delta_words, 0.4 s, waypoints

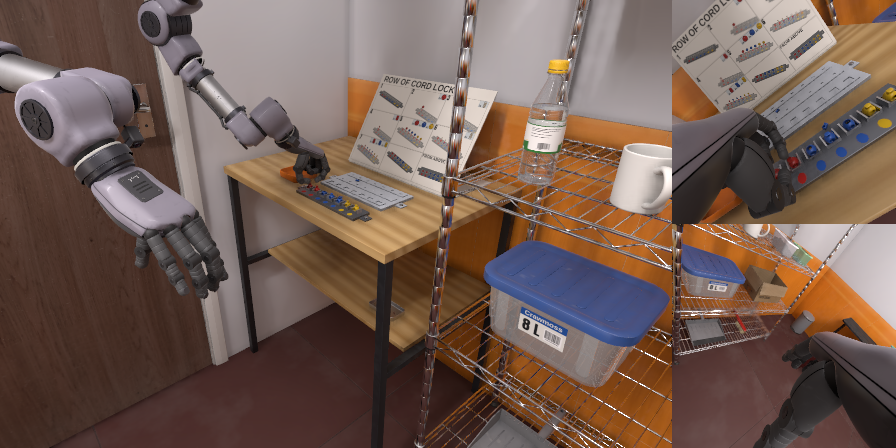R -208 303 473, 0 100 0, 94 0 -35, 96, tips 15 -12 123, 26 105 124, 5 106 125, -16 106 122, -40 102 103. L -70 435 1095, 0 100 0, -77 0 -64, 3, tips 15 -33 108, 22 -59 109, 5 -44 74, -11 -40 66, -27 -38 59. Base. Camera 1273, 0 45 89, 100 1 0

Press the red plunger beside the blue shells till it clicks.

R right 0t500500500i500500500r500500500 L down 11 away 1 tipaway 0 open 1t500499500i500500500m500500500r500500500l500500500 B500500500
